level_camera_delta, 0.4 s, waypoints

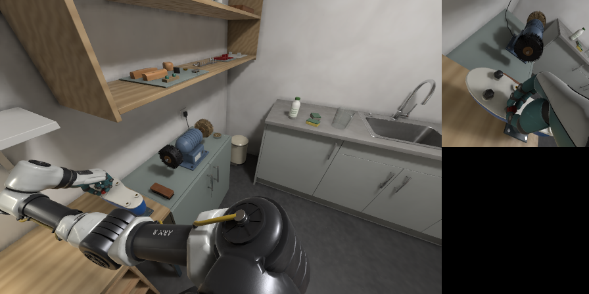R -468 507 392, 0 100 1, 49 -1 87, 8, tips 15 34 124, 23 56 125, 6 59 125, -10 43 56, -22 41 51. Base. Camera 1535, 0 59 80, 100 -1 0

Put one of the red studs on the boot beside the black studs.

R501496500500527499492t500513495i498493497m500493497r500499500l500500500 B500500500
